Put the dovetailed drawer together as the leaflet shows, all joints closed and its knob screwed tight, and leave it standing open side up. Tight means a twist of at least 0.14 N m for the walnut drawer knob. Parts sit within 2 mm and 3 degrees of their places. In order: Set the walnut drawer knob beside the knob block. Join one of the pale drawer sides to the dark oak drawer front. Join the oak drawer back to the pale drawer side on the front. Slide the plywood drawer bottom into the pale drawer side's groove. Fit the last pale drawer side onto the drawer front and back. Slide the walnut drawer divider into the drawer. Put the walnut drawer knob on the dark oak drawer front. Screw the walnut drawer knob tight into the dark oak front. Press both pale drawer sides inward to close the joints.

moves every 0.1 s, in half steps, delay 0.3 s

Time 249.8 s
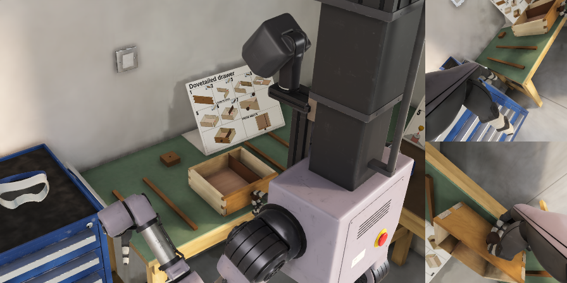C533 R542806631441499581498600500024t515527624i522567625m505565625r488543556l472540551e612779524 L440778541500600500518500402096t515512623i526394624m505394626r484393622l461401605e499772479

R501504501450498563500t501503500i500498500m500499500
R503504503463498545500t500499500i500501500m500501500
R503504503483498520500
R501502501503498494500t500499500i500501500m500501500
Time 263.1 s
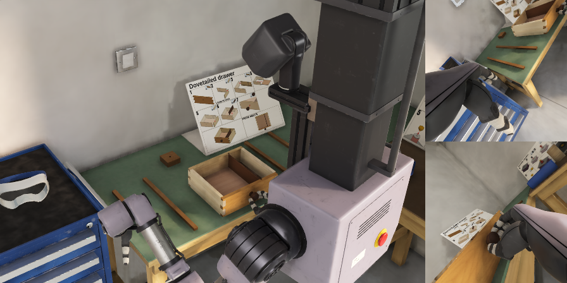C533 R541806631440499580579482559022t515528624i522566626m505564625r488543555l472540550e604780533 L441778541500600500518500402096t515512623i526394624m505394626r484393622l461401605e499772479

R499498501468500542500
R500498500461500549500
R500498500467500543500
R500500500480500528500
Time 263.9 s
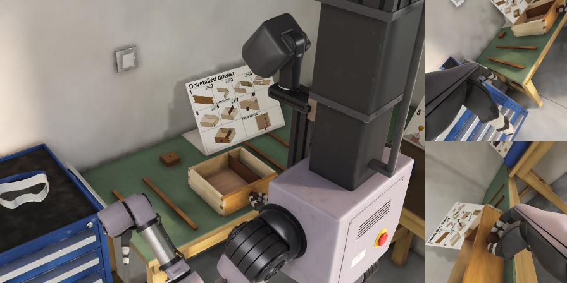C533 R541806631440499580578526558022t515528624i522566626m505564625r488543555l472540550e604780527 L441778541500600500518500402096t515512623i526394624m505394626r484393622l461401605e499772479

R501500501484500521500
R501500501468500542500
R500498500464500549500
R500498500467500543500
R499500501478500527500
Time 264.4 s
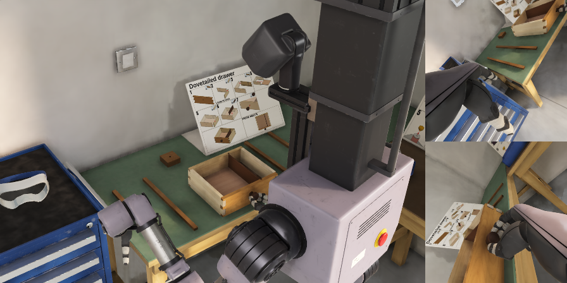C533 R541806631441499580575537555022t515528624i522566626m505564625r488543555l472540550e604780525 L441778541500600500518500402096t515512623i526394624m505394626r484393622l461401605e499772479

R499500501491500511500
hold
hold
hold
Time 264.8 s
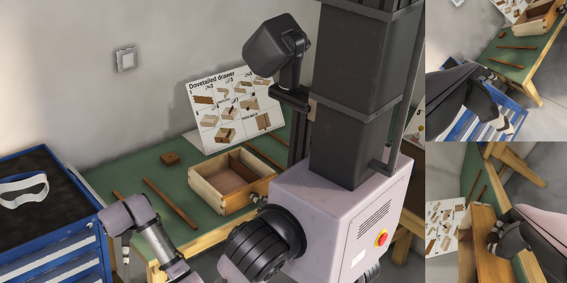C533 R541806631441500580561564546022t515528624i522566626m505564625r488543555l472540550e604780522 L441778541500600500518500402096t515512623i526394624m505394626r484393622l461401605e499772479

R499500501494500508500
R500500503486500520500
R500500503470500541500
R501500504452500560500
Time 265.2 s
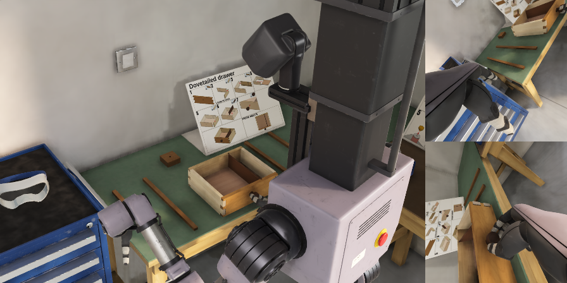C533 R541806631441499581561565546022t515528624i522566626m505564625r488543555l472540550e604780522 L441778541500600500518500402096t515512623i526394624m505394626r484393622l461401605e499772479

R501500504444500574500
R500500503441500577500
R500500503437500581500
R499500501432498588500
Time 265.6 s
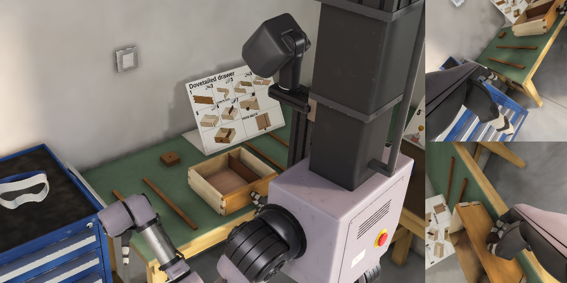C533 R541806631441499581536589527022t515528624i522566626m505564625r488543555l472540550e604779521 L440778541500600500518500402096t515512623i526394624m505394626r484393622l461401605e499772479

R499500501432498588500
R499500501435498585500
R499502501441498577500t502520494i499489497m500493497
R501502501451498562500t500503500i500498500m500499500
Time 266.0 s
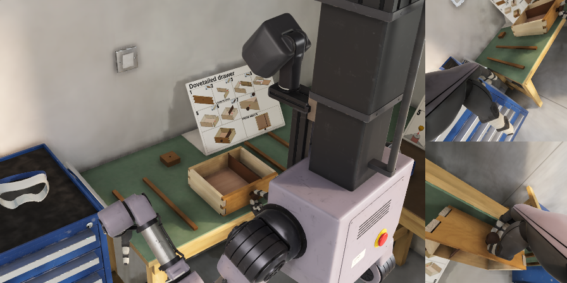C533 R541806631441499581477596484022t515528624i522566626m505563625r488543555l472540550e616779527 L441778541500600500518500402096t515512623i526394624m505394626r484393622l461401605e499772479

R503502503465498542500t500499500i500501500m500501500
R503502503487498515500
R500502503507498490500i500501500m500501500
R499502501529500461500t501500500i500501500
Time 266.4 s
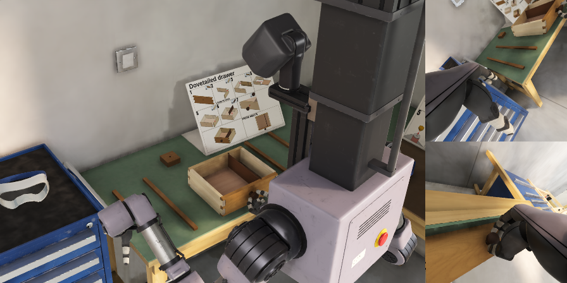C533 R541806631441500581437562454024t514526625i522566626m505564625r488543555l472540550e634774541 L441778541500600500518500402096t515512623i526394624m505394626r484393622l461401605e499772479

R500500500546500438500t501497500i500504500m500503500
R500500500559502423500t501494500i501506500m500507500r500498504l500499504
R500500500566502413500m500507500r500497506l501497505
R500500500568502409500t500498500i500502499m500504500r500498508l501498506
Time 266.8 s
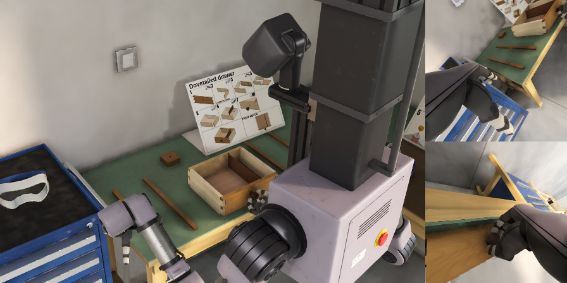C533 R541806632440500580446574460028t515525624i522568626m505566625r488543555l472540550e633774541 L441778542500600500518500402096t515512623i526394624m505394626r484393622l461401605e499772479

R499498499565504415500l500499505
R500500500563504416500t499502500r500500504l500500504
R499500499563502419500r500500503
R499500499562500420500t500501500m500503501
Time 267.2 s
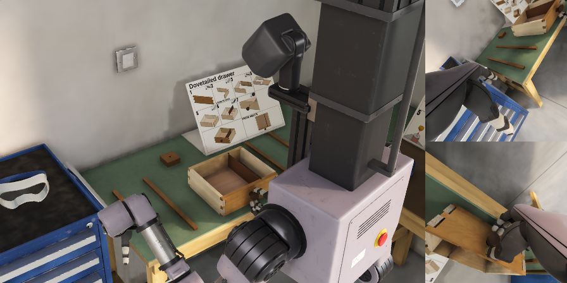C533 R541806632440500580500600500038t515520624i523573626m505572625r489540562l473538556e614779527 L440778541499600500518500402096t515512623i526394624m505394626r484393622l461401605e499772479

R496500499562500420500l500500501
R496502499563500419500
R497502500566498416500m500499500
R500502500572498408500m500499500
